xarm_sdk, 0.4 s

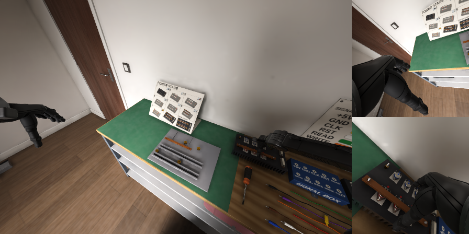R 466 -524 102, 0 -1 -100, 80 -60 0, 59, tips 12 -10 103, 13 87 104, 5 36 63, -8 34 56, -18 33 50. L 425 331 404, 0 0 -100, -100 0 0, 81, tips 13 10 103, 18 -89 104, 3 -90 105, -11 -90 102, -24 -88 86. Base. Camera 137 -11 664, 75 -10 -65, -13 -99 0
right.set_servo_cartesian([465.7, -524.1, 101.7, 179.9, 0.3, 53.4])
right.set_gripper_position(624)
right.move_thumb(12.5, -10.0, 103.3)
right.move_index(12.8, 87.1, 104.5)
right.move_middle(5.0, 36.4, 63.0)
right.move_ring(-8.4, 33.6, 55.6)
right.move_little(-18.2, 32.5, 50.1)
left.set_servo_cartesian([424.9, 330.8, 404.1, 179.9, 0.0, -90.0])
left.set_gripper_position(850)
left.move_thumb(12.6, 10.4, 103.3)
left.move_index(17.7, -89.0, 104.3)
left.move_middle(3.3, -89.5, 105.3)
left.move_ring(-10.5, -90.1, 102.1)
left.move_little(-23.7, -87.9, 85.7)
base.move(0.0, 0.0, 0.0)

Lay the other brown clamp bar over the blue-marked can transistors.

right.set_servo_cartesian([477.4, -491.3, 101.9, 179.9, 0.3, 53.4])
right.set_gripper_position(454)
right.move_thumb(12.4, 3.1, 98.4)
right.move_index(12.7, 76.0, 98.7)
right.move_middle(4.9, 36.3, 62.3)
right.move_ring(-8.4, 33.6, 55.7)
right.move_little(-18.1, 32.5, 50.1)
left.set_servo_cartesian([425.1, 330.8, 404.1, 179.9, 0.0, -90.0])
base.move(-0.1, -0.1, 0.0)
